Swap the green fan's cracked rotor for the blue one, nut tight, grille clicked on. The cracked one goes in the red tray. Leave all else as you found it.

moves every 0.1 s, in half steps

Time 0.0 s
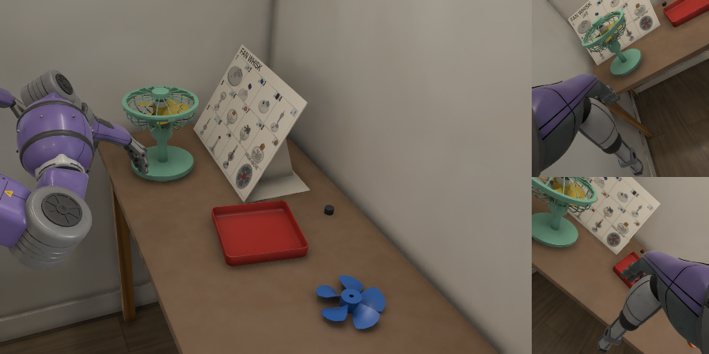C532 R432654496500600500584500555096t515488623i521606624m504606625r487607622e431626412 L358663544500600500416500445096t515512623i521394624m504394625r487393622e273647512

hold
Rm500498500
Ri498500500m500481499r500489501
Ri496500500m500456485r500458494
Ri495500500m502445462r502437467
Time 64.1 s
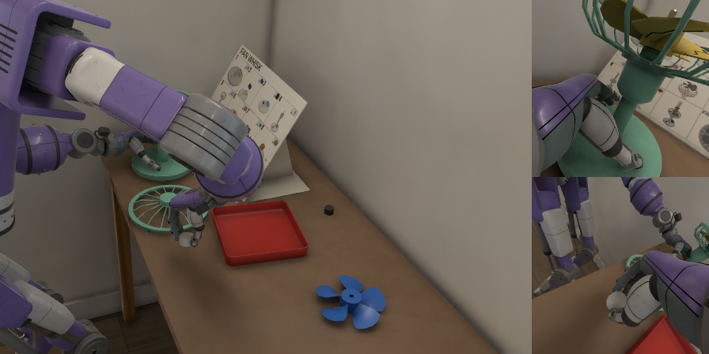C532 R472690485499600500424500565024t516527624i524565626m507566625r490543555e485591420 L445694583586549490478519404096t518507623i521394624m504394625r488393622e341661520

R510558471500522498500
R504540489500510500500
R502528498
R500522500
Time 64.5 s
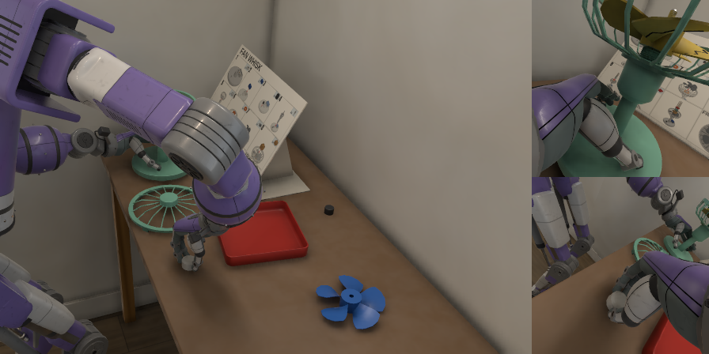C532 R473700481500600500431500573024t516527624i524565626m507566625r490543555e486593422 L445694583586549490478519404096t518507623i521394624m504394625r488393622e341661520

hold
R500504502 Lr498503500
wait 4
Lr498503501
hold
hold
Rt502512497i498493498m500496499
Rt500503500i500498500m500499500
Rt500499500i500501500m500501500 Lr498503502
Rt500499500i500501500m500501500
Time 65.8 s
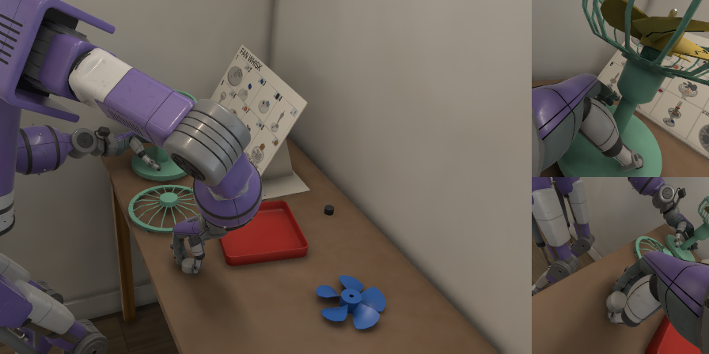C532 R473701481500600500431500573027t516525625i525566626m507567625r490543555e486594423 L445694583586549490478519404096t518507623i521394624m504394625r488393622e341661520

Rt500498500i500502500m500502500
Rt500498500i500503500m500503500
Rt500493500i500509500m500507500r500499503
Rt500489500i499513500m500511500r500498506
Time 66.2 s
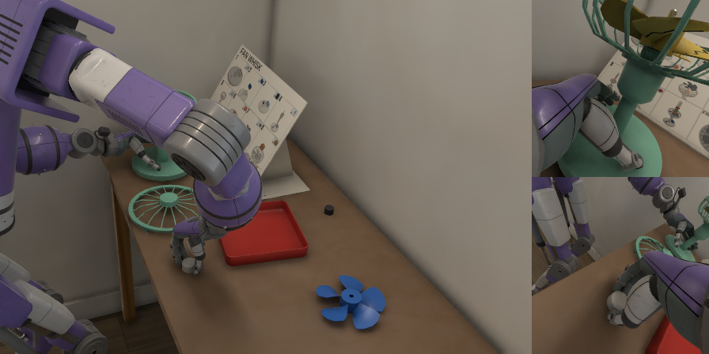C532 R473701481500600500431500573034t516522624i524571625m507572625r490542557e486594423 L445694583586549490478519404096t518507623i521394624m504394625r488393622e341661520

Rt500488500i499513500m500511500r500498508 Lr498503500
Rt499490499i499510499m499509499
Rr500499504
Rt500502500i499505499m499505500r500500503
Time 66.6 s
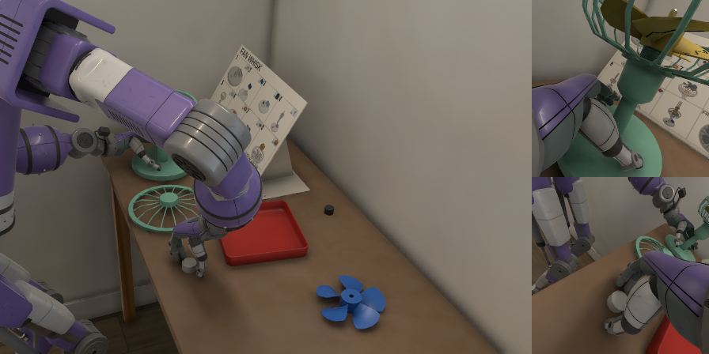C532 R473701481500600500431500573057t515511624i523583625m506582624r490540565e486594423 L445694583586549490478519404096t518507623i521394624m504394625r488393621e341661520

Rt500505501i500500501m500501501
Rt501513500i500494501m500496501r500500499
Rt501518498i500490500m500492499r500500497
Rt501518497i500491499m500491498
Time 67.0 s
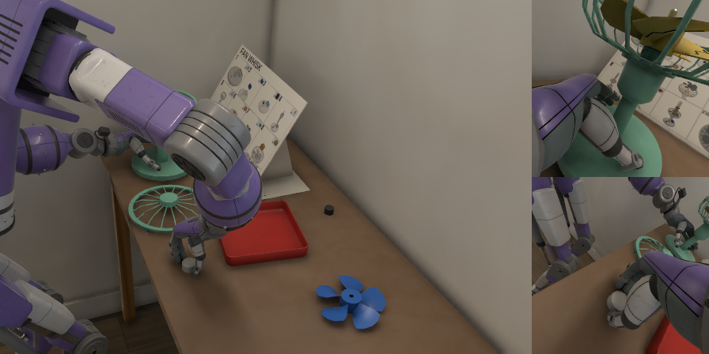C532 R473701481500600500431500573037t516525623i523577625m506577624r490540564e486594423 L445694583586549490478519404096t518507623i521394624m504394625r488393621e341661520

Rt499494500i501499500m501498500r500500499 Lr497503501
R500500500t499488502r500500503
R500492500
R500472500i500502501m500501501
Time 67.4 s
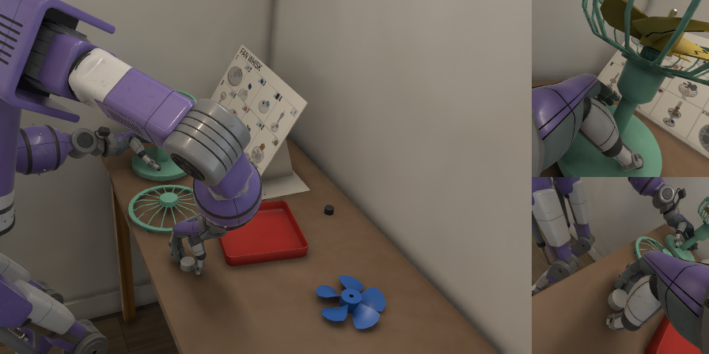C532 R473700481500600500431500573045t515517625i524577625m507577625r490540566e486594422 L445694583586549490478519404096t518507623i521394624m504394625r487393621e341661520

R500454502
R500450502
R500460500
R500478500
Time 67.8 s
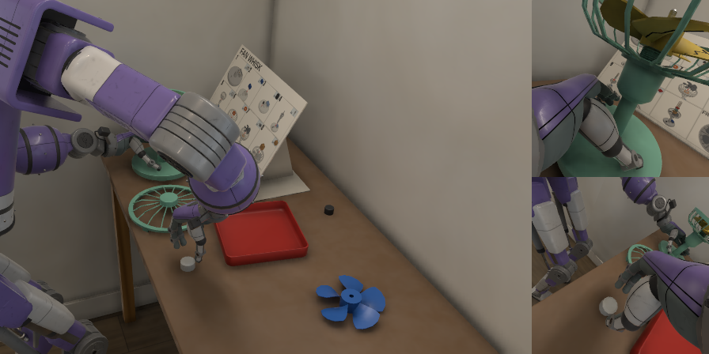C532 R473690481500600500431500573047t515516625i524578626m507577625r490541566e482589417 L445694583586549490478519404096t518507623i521394624m504394625r487393621e341661520

hold
R500500502500500500500
Lr498503502
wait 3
Rt500497500i499504500m499494497 Lt492500500r498503500
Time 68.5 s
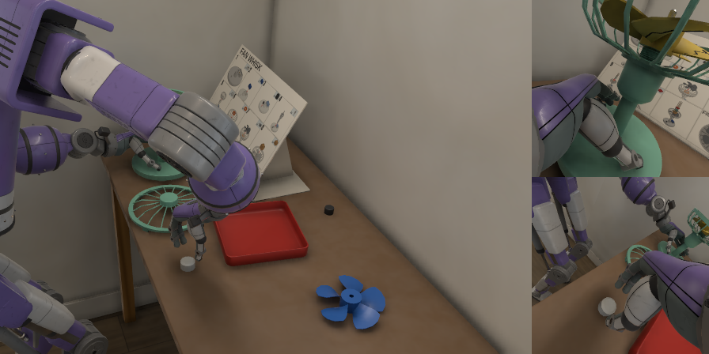C532 R473690481500600500431500573047t515516625i524578626m507577625r490541566e482589417 L445694583586549490478519404096t518507623i521394624m504394625r488393622e341661520

Rt500488501i497514501m498481486
Rt500480500i494519500m499470469
Rt501478499i495522498m501476460
Ri495514497m501487469 Lr498502501
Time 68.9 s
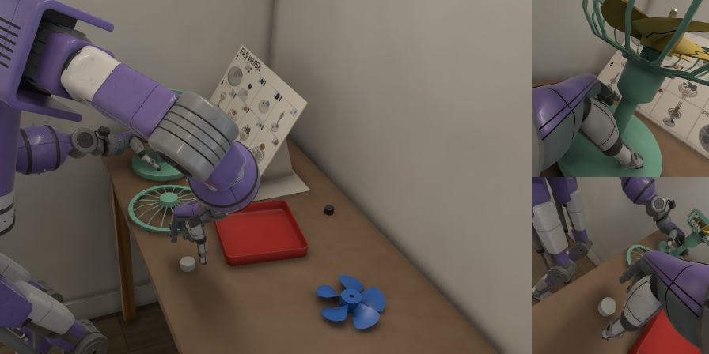C532 R473690481500600500431500573061t515497625i518598626m505548594r490541566e482589417 L445694583586549490478519404096t518507624i521394624m504394625r487393622e341661520

Rt500491498i497508498m501495484
Rt500496499m500498493
Rm500500494
Lt492501499
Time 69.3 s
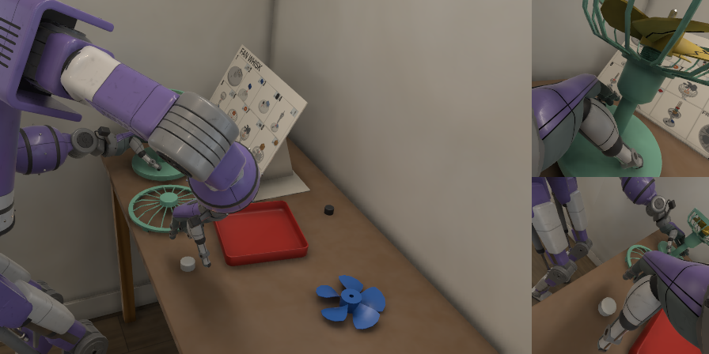C532 R473690481500600500431500573071t515488623i516604624m506543576r490541566e482589417 L445694583586549490478519404096t518506624i521394624m504394625r488393622e341661520

Rm500500498
hold
hold
Lr498502500
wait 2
R498476509500502500500t500504501i500496501
R495452524500504500500t500509501i500490501 Lt493501499
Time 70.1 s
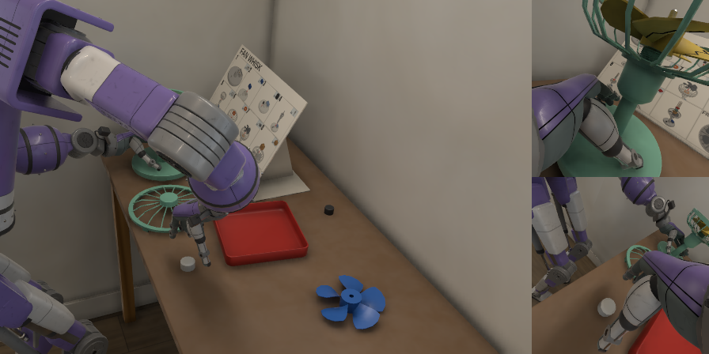C532 R473688482500600500432500573069t515489623i516603625m506543574r490540566e482588416 L445694583586549490478519404096t518507623i521394624m504394625r487393621e341661520

R486434548500506500500t500511501i500488501e490494490
R480426574500506500500t500511500i500491499e503502503
R475428590500508500500t500511495i500491491
R473434597500510500500t500512487i500489484
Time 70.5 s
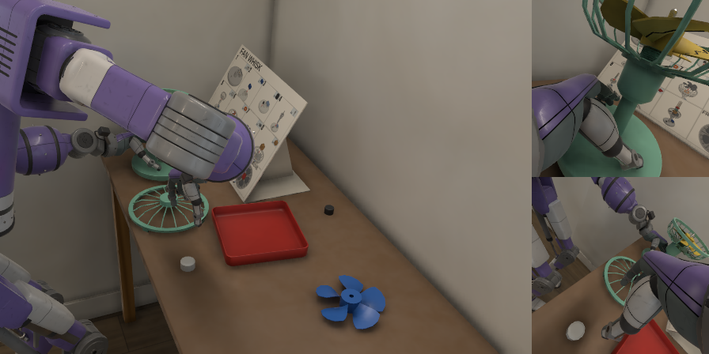C532 R469673496501600500435501576047t515504624i516587624m506543574r490540566e482588417 L445694583586549490478519404096t518507623i521394624m504394625r488393621e341662520

R472442601500510502500t501511488i500493491
R472446603500512502500t500506498i500497500m500500499r500500499e547512571 Lr498502501
R471448605500512500500t499501496i500499496m501500500r500499500e550506583
R469448608500512500500t499502496i500498498m501500500
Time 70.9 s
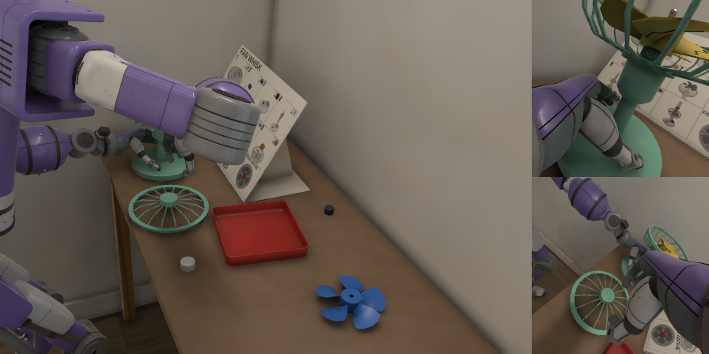C532 R463661518501600500441501581032t516514615i516579615m506543574r490540566e492590431 L445694583586549490478519404096t518507623i521394624m504394625r487393621e341662520

R467454608500514502500t500507494i500495497m500500498r500500498
R470456610500514502500t500500499i500502500m499500500r500501500
R468460612500512500500t500501501i500498499m499500499r500501499
R468464610502512500500t500496499i500503497m500500501r500500501e518492621
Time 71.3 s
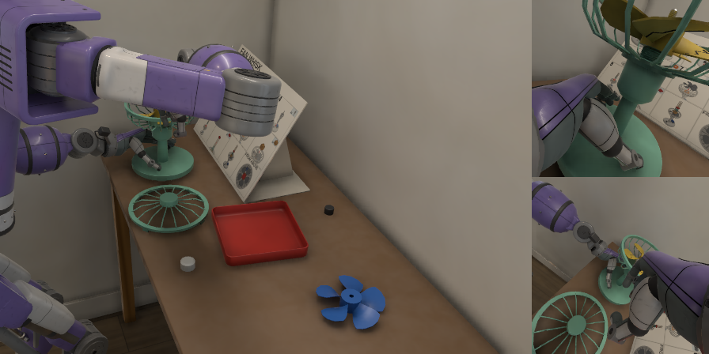C532 R456651541500600499449501586030t515516610i516578612m506543573r490541565e500591455 L445694583586549490478519404096t518507623i521394624m504394625r488393621e341662520

R468466612502512500500t500501500i500499500e507488621
R470470612500510500500t500505499i500495499m500500498r500500498e497488620 Lr497502501
R469478616502510502500t500499499i500501499m500500501r500500501
R468488612502510502500r500500501
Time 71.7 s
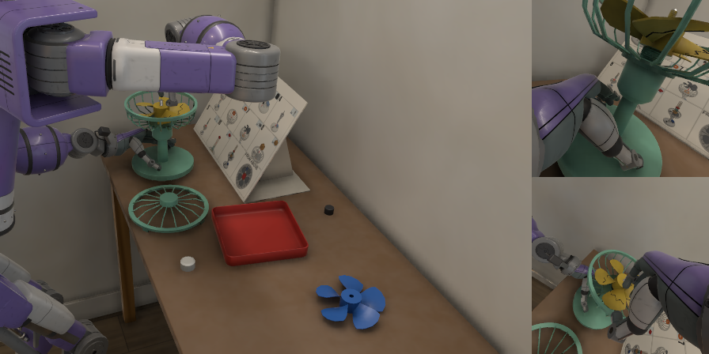C532 R450645566500600499456501590026t515518609i516575610m506543573r490540564e500589482 L445694583586549490478519404096t518507623i521394624m504394625r488393622e341662520

R471502599502508500500
R477518579500506500500
R488532548500504500500
R497534521
